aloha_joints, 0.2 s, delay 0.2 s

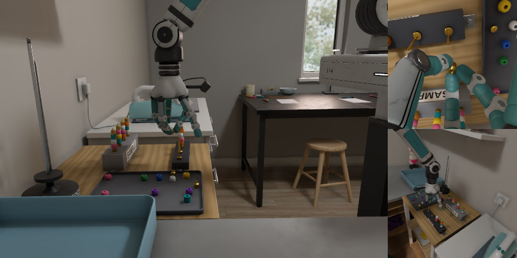R joints 15 40 102 0 38 -35, 580 -137 115, 0 0 -100, 94 33 0, 9, tips 0 -12 146, 97 -32 141, 7 9 146, -8 10 146, -98 -32 140. Torso joints 748. Base. Camera 632 669 313, -14 -96 -24, -99 15 -2
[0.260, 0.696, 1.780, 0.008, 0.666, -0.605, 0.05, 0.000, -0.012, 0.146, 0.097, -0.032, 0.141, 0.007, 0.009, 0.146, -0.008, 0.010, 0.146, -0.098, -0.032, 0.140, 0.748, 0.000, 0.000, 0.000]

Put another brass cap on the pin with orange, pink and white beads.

[0.424, 0.697, 1.773, 0.000, 0.670, -0.386, 0.00, 0.000, -0.009, 0.145, 0.097, -0.032, 0.141, 0.005, 0.007, 0.145, -0.005, 0.008, 0.145, -0.098, -0.032, 0.140, 0.748, 0.000, 0.000, 0.000]
